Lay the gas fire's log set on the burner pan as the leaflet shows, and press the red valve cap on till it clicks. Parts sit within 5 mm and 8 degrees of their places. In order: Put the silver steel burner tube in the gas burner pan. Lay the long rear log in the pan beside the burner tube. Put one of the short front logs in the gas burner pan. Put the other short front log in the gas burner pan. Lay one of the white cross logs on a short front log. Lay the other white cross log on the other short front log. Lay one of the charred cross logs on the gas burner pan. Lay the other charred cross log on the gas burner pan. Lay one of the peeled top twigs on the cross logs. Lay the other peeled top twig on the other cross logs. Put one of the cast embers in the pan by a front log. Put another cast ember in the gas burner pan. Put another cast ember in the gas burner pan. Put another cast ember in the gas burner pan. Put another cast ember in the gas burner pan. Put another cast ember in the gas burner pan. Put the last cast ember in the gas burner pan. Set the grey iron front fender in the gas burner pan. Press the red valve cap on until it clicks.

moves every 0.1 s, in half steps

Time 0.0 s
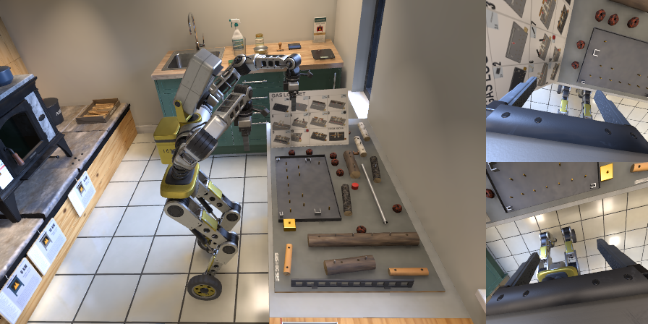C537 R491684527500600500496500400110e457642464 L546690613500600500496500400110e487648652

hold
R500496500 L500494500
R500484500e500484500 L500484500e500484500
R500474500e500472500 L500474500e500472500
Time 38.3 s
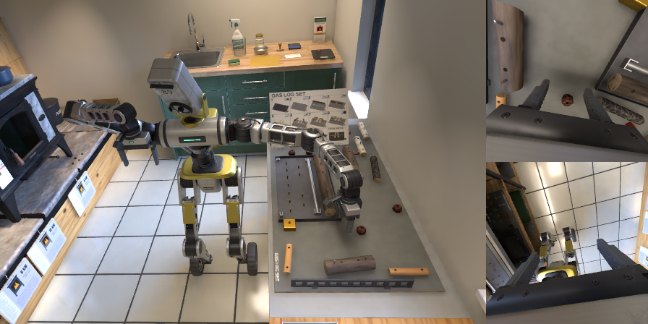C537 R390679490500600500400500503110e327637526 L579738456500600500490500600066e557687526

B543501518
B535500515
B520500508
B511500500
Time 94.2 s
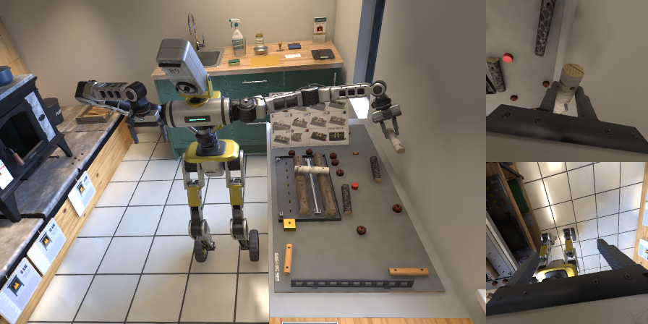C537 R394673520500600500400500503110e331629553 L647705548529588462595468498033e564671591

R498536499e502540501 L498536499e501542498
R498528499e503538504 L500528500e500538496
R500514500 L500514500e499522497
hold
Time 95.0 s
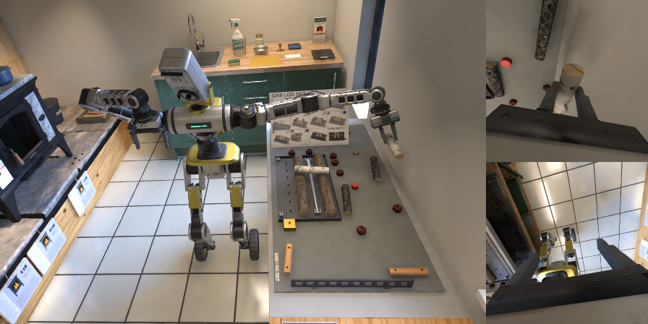C537 R394679520500600500400500503110e331636554 L647711548529588462595468498033e564678591

L470508493504516500500
L442516486508530502500
L417524478512542503500
L400530473513552506500
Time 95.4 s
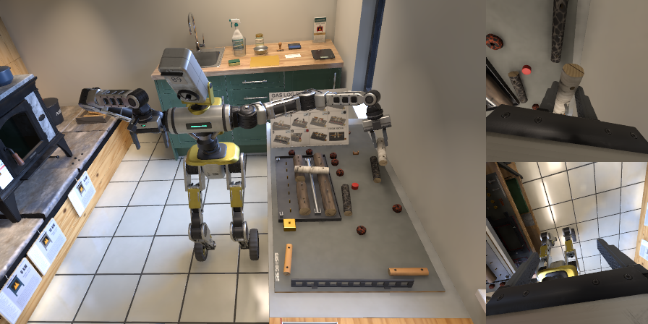C537 R394679520500600500400500503110e331636554 L633715544519591463591470473033e562679600

L389532472510558507500
L388532471506560505500
L388530471504560506500
L388530471502560505500
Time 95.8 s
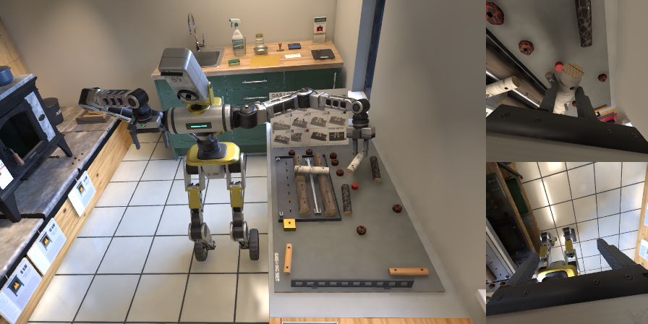C537 R394679520500600500400500503110e331636554 L610722538500593463572475435033e560680608

L388530471499562506500
L388528471497562507500
L388528469493560506500
L392526471490558506500
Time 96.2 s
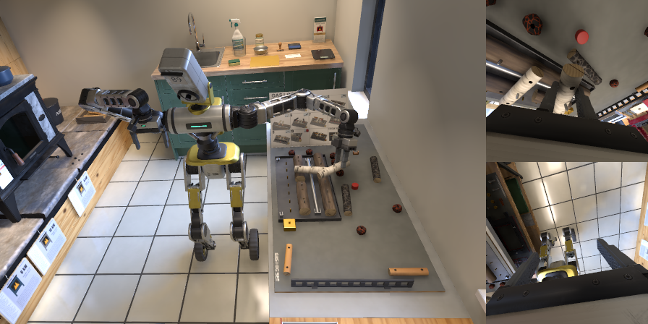C537 R394679520500600500400500503110e331636554 L586728532481592465538474411033e558682612

L397526474488554506500e501518503
L415526478488546506500e500520496
L435526483489534504500
R500500500 L461524488494520504500
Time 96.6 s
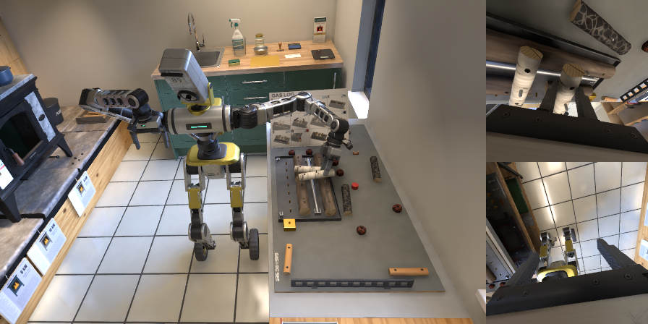C537 R394679520500600500400500503110e331637554 L570734527468588466512468406033e558686612

L483522494496508503500
L496514498
L500504500500500500500
hold
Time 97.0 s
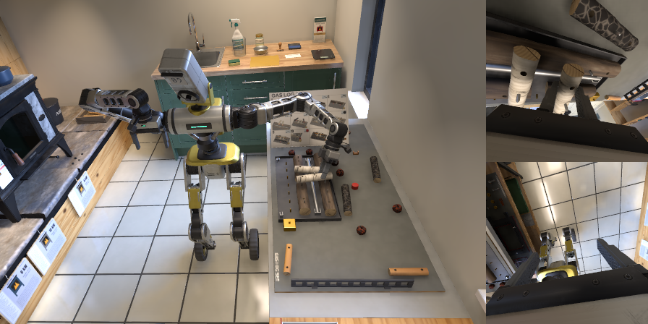C537 R394679520500600500400500503110e331637554 L569737527466588466510468406033e558686612

hold
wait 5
L501498503
hold
hold
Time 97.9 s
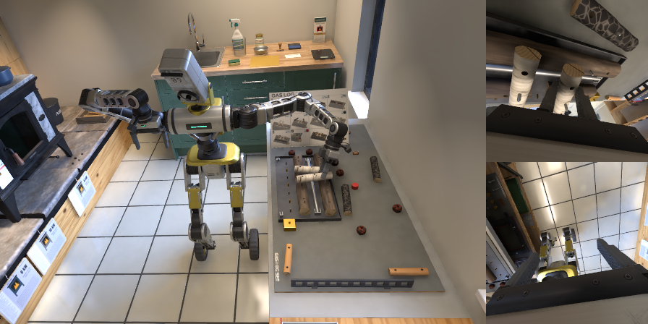C537 R394679520500600500400500503110e331637554 L569736527466588466510468406033e558686612

L500500500
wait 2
L498506499499498502500
L496514498
L498520499499498502500
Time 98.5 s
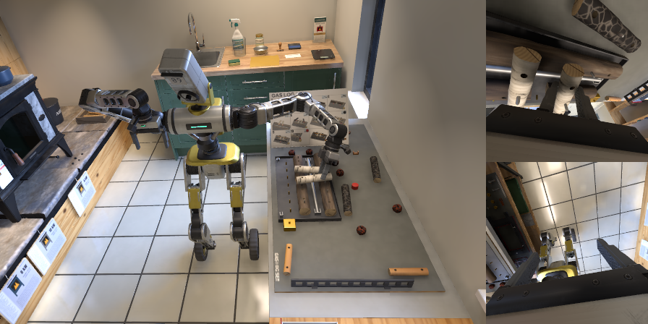C537 R394679520500600500400500503110e331637554 L568739527466588466511468406033e558686612

L498522499
L500522500
L500516500
L500508500
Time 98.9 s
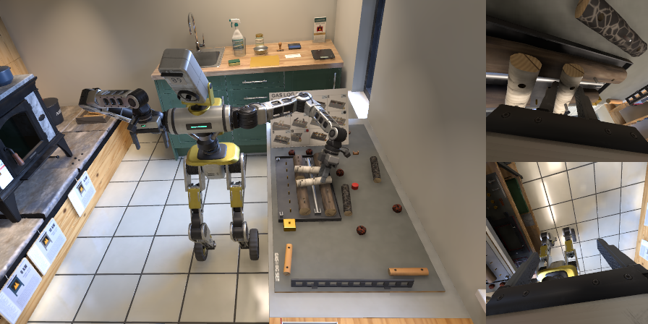C537 R394679520500600500400500503110e331637554 L568742527466587465512467406033e558686612

L500502500
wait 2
L500502500500500500512
hold
L500502500
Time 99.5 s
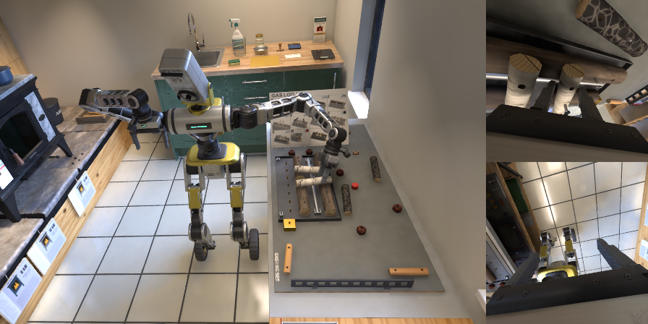C537 R394679520500600500400500503110e331637554 L568743527466587465512467406045e558686612

hold
hold
hold
L505488504
L511474510
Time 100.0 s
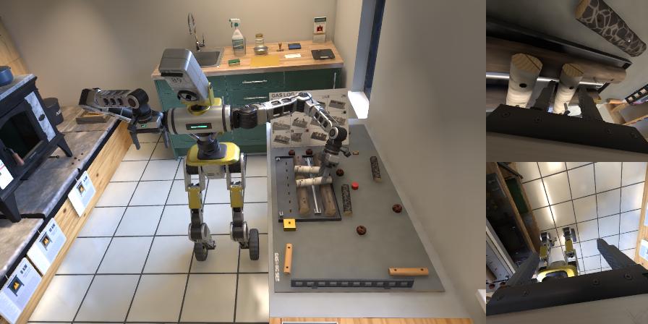C537 R394679520500600500400500503110e331637554 L569741528466587465512467406045e558686612

L523456513504492500500
L531448510511484501500
L534456498519472502500
L535470483526460501503e516486461
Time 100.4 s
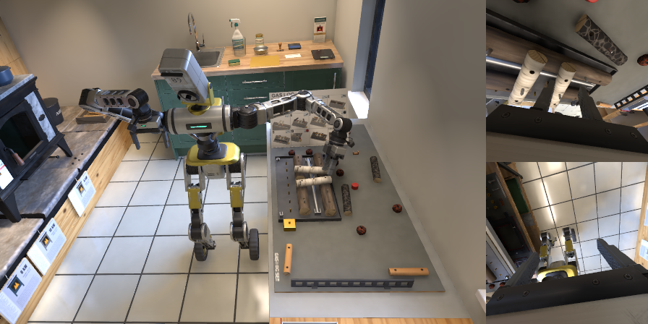C537 R394679520500600500400500503110e331637554 L575732529470590469527477406045e559684611

L533486472530452501500e520492449
L532496466529450500500
L531500464528448498500
L529502463526446497500
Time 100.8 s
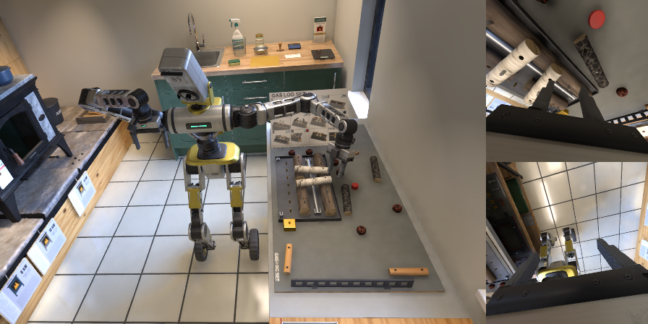C537 R394679520500600500400500503110e331636554 L582731521480596480560496420048e563682600

L529502463525444494500
L529502463523444493500
L528502465521444492500
L530504465520444490503
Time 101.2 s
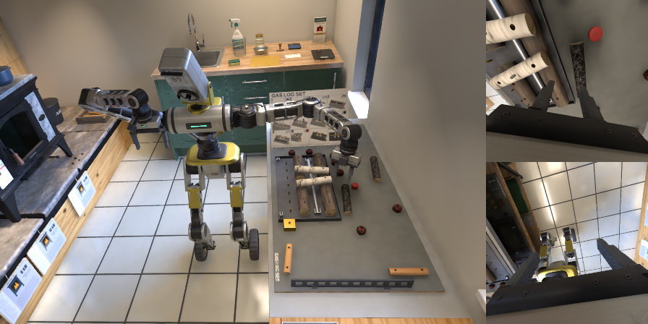C537 R394679520500600500400500503110e331636554 L588731514490599490587504451048e565681587

L527512466519448489500
L524524469516454490500
L520538476511464492500
L514546484508474493500
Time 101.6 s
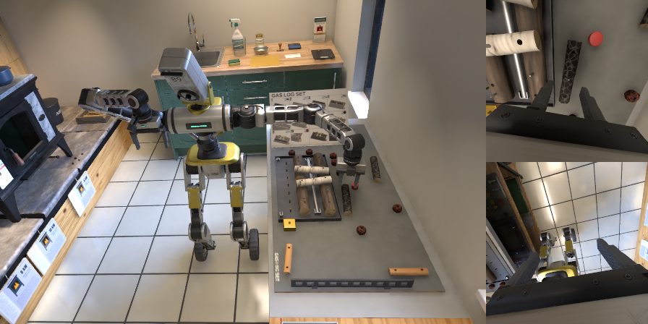C537 R394679520500600500400500503110e331636554 L593736508498600499597502478051e565683575

L508540493503486495500
L502528496
L500514500
L500504500500500500500
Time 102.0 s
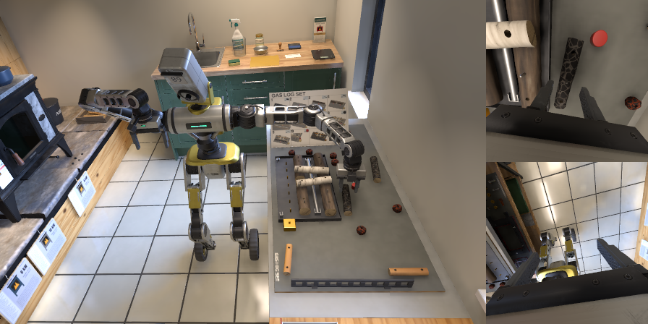C537 R394679520500600500400500503110e331636554 L594742507500600500599500484051e565684573

hold
hold
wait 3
L500510500
L502522501
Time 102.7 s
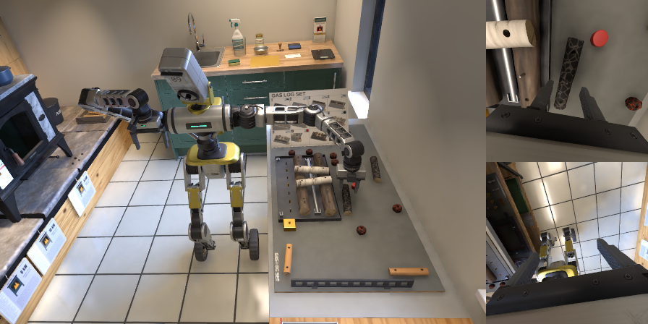C537 R394679520500600500400500503110e331636554 L594744507500600500599500484051e565684573

L502540501
L500552500
L500552500
L500544500
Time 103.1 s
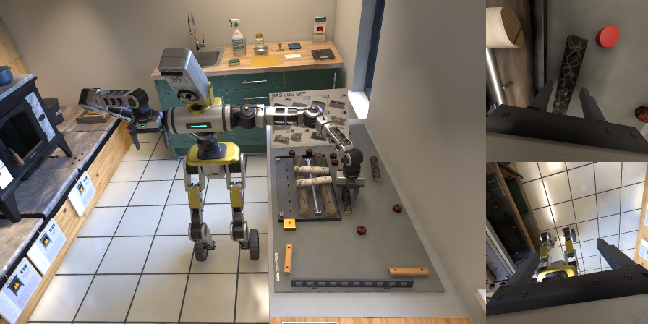C537 R394679520500600500400500503110e331636554 L594752507500600500599500484051e565685572

L499530502
L500518500
L500510500
hold
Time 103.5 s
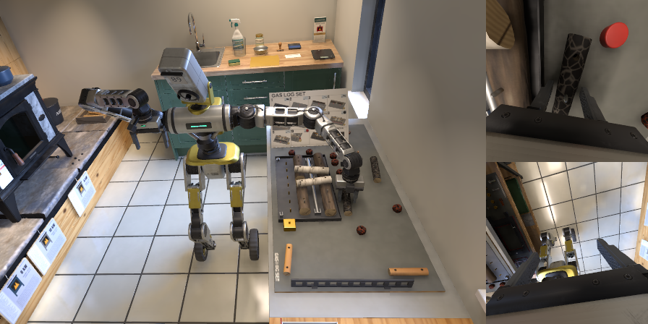C537 R394679520500600500400500503110e331636554 L594757507500600500599500484051e564686571

L500500500
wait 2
L500500500500500500460
L500500500500500500460
L500500500500500500460
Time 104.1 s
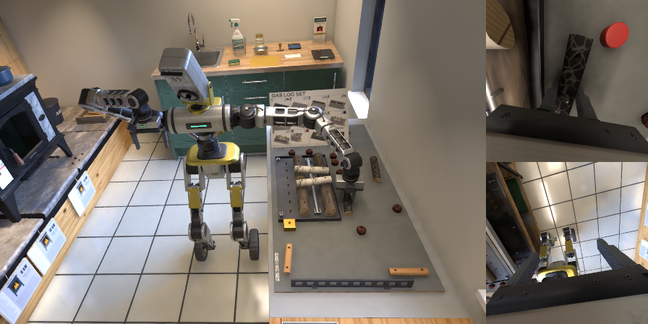C537 R394679520500600500400500503110e331636554 L594757507500600500599500484033e564686571

L500500500500500500490
L500500500500500500490
L500500500500500500490
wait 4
L500484500
L498462499500502500500
L489430499500510500500
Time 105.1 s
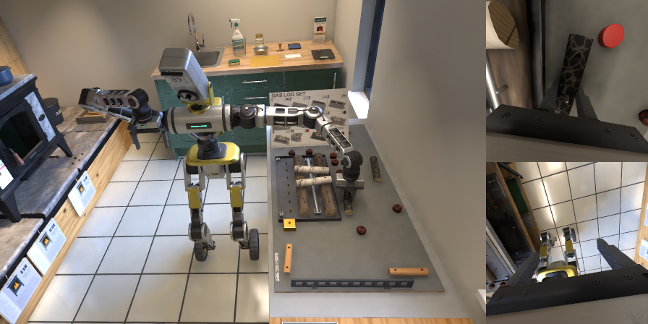C537 R394679520500600500400500503110e331636554 L594754507500600500599500484033e565685572

L475408497500520500500
L452414495500536500500
L430436493500552500500
L420462495502562501500
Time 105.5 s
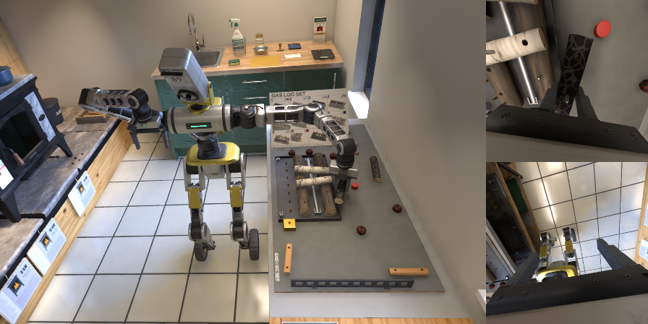C537 R394679520500600500400500503110e331636554 L584737506501600500591499459033e565683576

L417482494501566503500
L418494492501564503500
L423500494500558500500
L436506496500550500500
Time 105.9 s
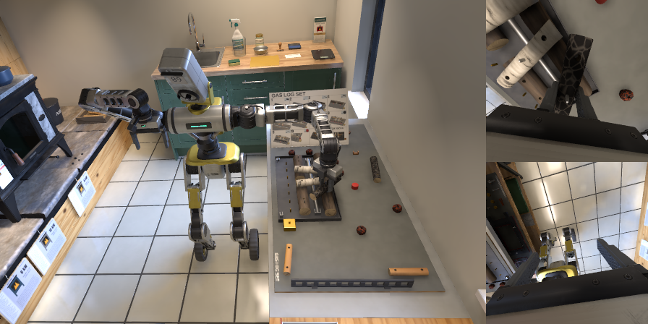C537 R394679520500600500400500503110e331636554 L567735505501600500563500423033e565683577

L451510497499540502500
L469516496501524503500
L485520499500510500500
L496514500500504500500
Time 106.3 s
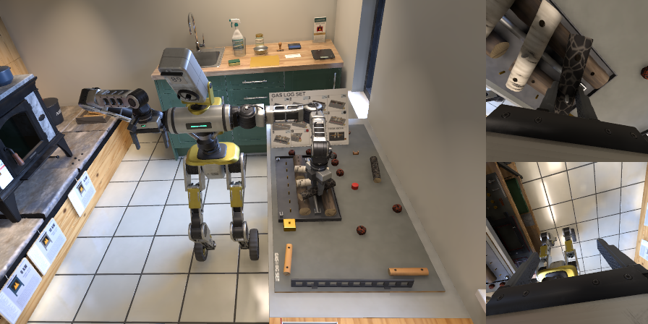C537 R394679520500600500400500503110e331636554 L560738504500600500546500411033e565683576

hold
L500500500
hold
hold
L500498500
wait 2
L498506499498498499500
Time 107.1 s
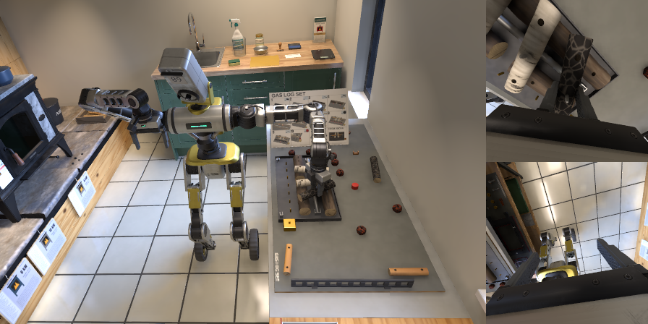C537 R394679520500600500400500503110e331636554 L560739504500600500546500411033e565683576

L498514499496498498500
L498522499
L500522500
L500520500
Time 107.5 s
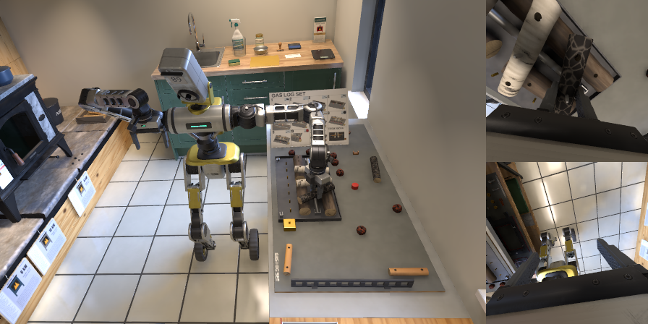C537 R394679520500600500400500503110e331636554 L559743504501600499547498412033e565683577

L500516500
L500508500
hold
hold
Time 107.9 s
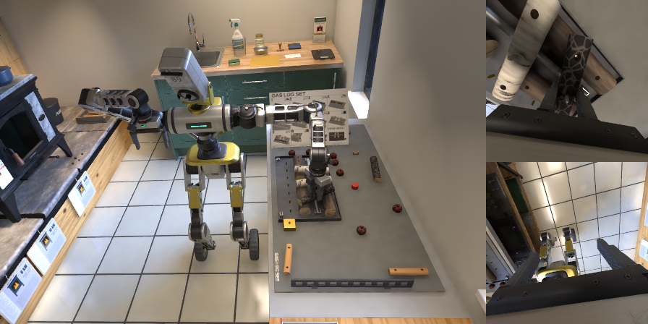C537 R394679520500600500400500503110e331636554 L560745504501600499547498412033e565683577

L500500500500500500512
hold
hold
hold
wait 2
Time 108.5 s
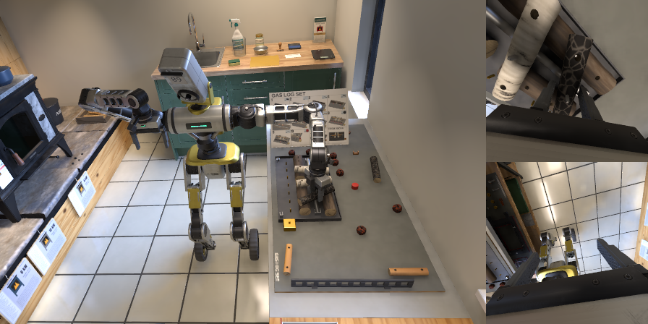C537 R394679520500600500400500503110e331636554 L560745504501600499547498412045e565683577

L500486500
L502468501500502500500
L512454508501510498500
L526450519501522498500e503498521
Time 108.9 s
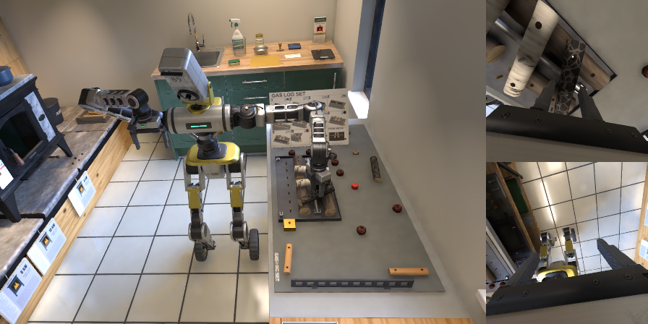C537 R394679520500600500400500503110e331636554 L561738505501600499542498409045e565683577

L545464530500538496500e502496534
L563486539500552496500e503496541
L572498545503558495500
L575500547503562495500
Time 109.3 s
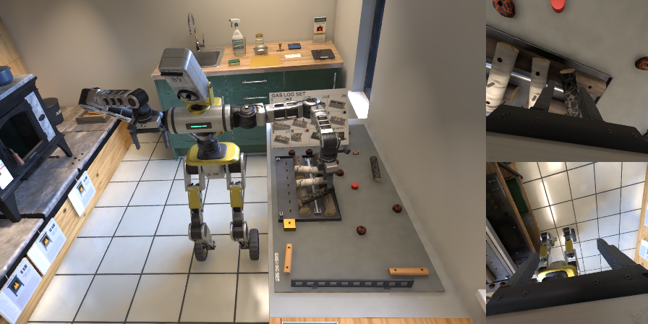C537 R394679520500600500400500503110e331636554 L574735514504600498506498400045e565682586

L575500547503564493500
L575500547503564493500
L575500547504562491500
L577500548504562491500
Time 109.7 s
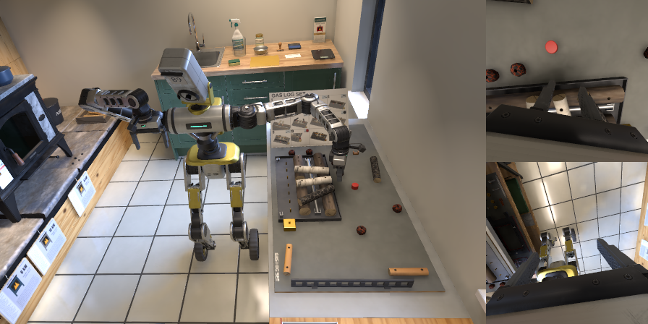C537 R394679520500600500400500503110e331636554 L590735524509600498460501408045e564680593

L574500549505564494500
L575500547505564494503e496504522
L575500547506562492500
L575500547506562492500
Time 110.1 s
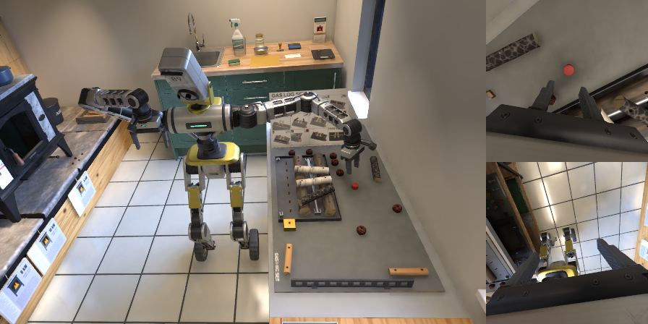C537 R394679520500600500400500503110e331636554 L606735534512599497424507436048e563680598

L574500549509562491500
L575498547509564491500
L575498547509564491500
L573500546511562492500
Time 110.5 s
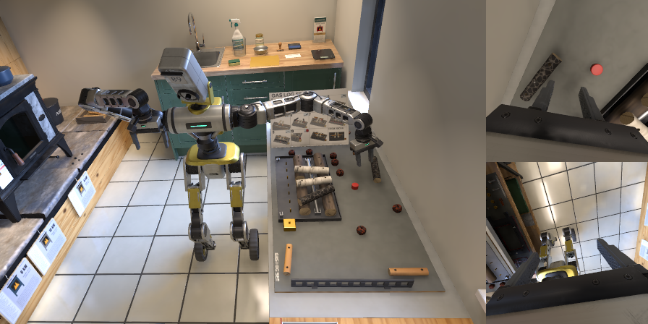C537 R394679520500600500400500503110e331636554 L623734545517599496404515477048e563679599

L570502544511560492500
L565506540511556492500
L553520532508544493500
L539534521505532494500
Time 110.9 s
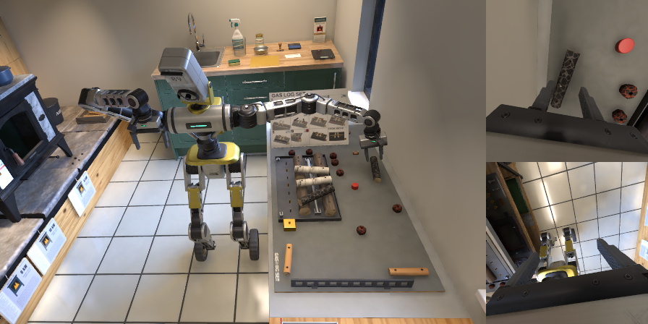C537 R394679520500600500400500503110e331636554 L635737552520598496403520513048e564680595

L523534513504518497500
L508524506
L502512501501502498500
hold
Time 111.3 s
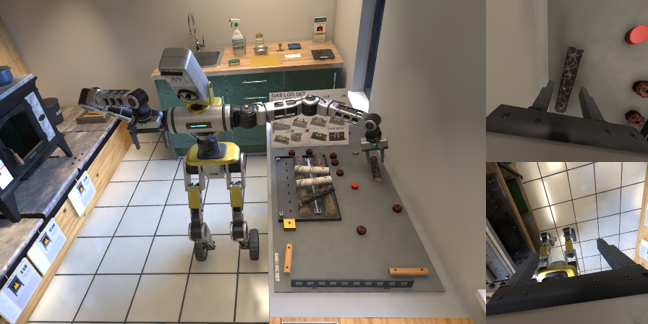C537 R394679520500600500400500503110e331636554 L637742554521598496404521519048e564681593

hold
L500500500
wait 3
L501510498
L501520498499498502500
L506538496
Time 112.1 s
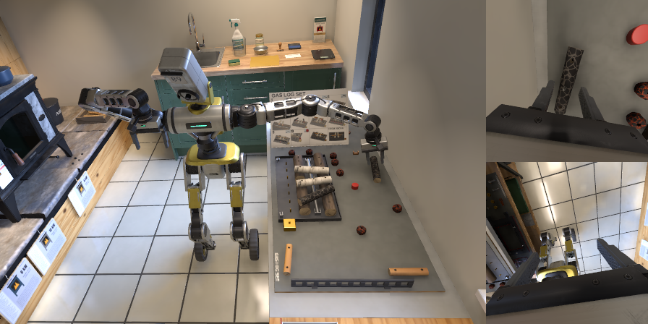C537 R394679520500600500400500503110e331636554 L637744553520598496404521519048e564682592

L511548496500500500500
L511548496
L507540499
L506528501
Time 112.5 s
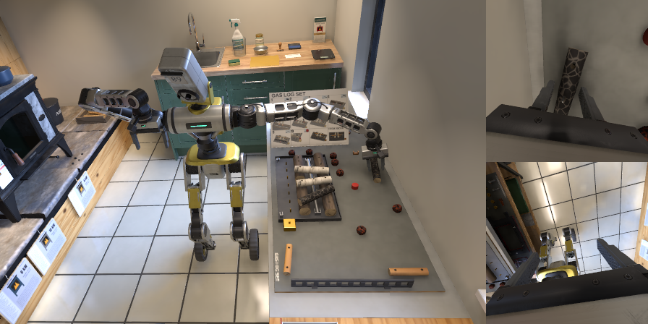C537 R394679520500600500400500503110e331636554 L639754553520598496404521519048e565684587

L504518500
L503508499
hold
hold
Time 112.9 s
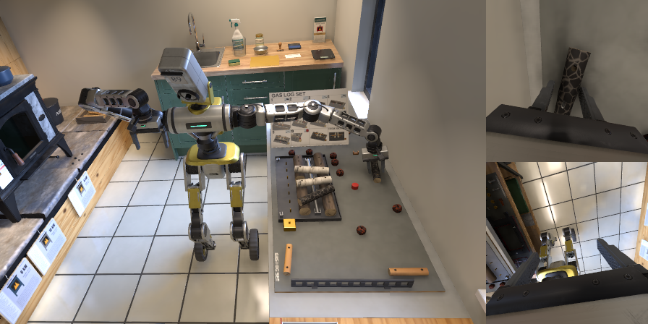C537 R394679520500600500400500503110e331636554 L640756553520598496404521519048e565684584

hold
L500500500500500500460
L500500500500500500460
L500500500500500500460
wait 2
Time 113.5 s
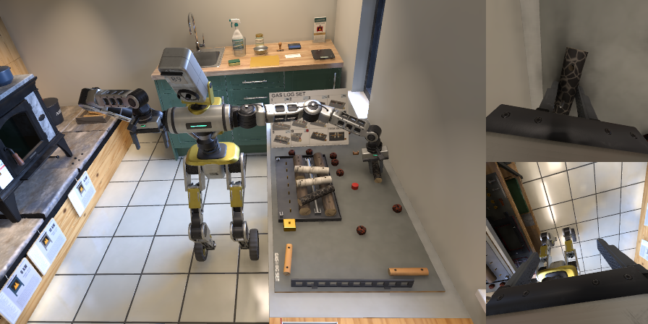C537 R394679520500600500400500503110e331636554 L640756553520598496404521519033e565684584

hold
L500484500
L497466501
L490436502499494502500
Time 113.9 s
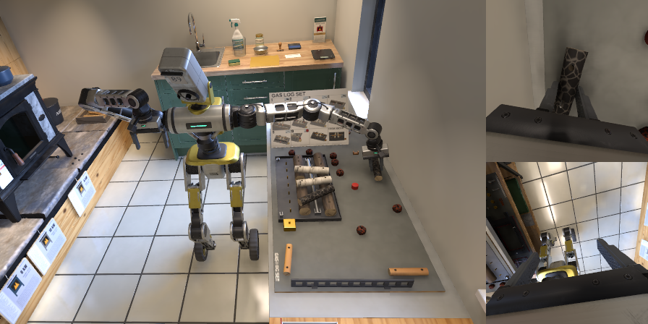C537 R394679520500600500400500503110e331636554 L639751553520598496404521518033e565684586

L476412504499488502500
L448414511499476502500
L423430517499464502500e480482588
L398456523500452504500
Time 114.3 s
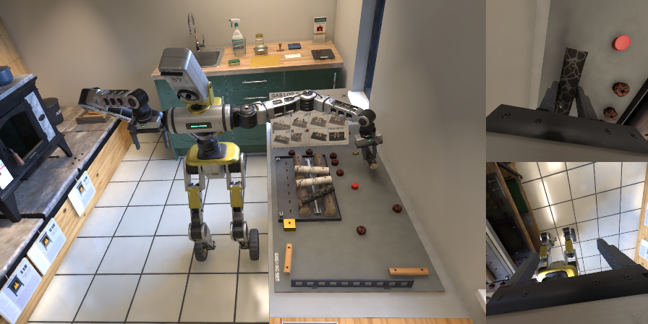C537 R394679520500600500400500503110e331636554 L627735555520598499402520498033e562679601

L381480523500444504500
L371496525500440504500
L368502526500440504500
L367502528500440504500
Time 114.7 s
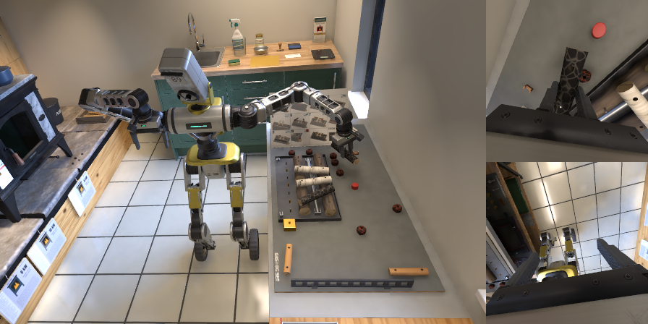C537 R394679520500600500400500503110e331636554 L601733561517598507412519457033e555675617

L367502528503440504500e469488547
L371502525504440502500e473492538
L378502524502444501500e475496535
L397506522502452501500
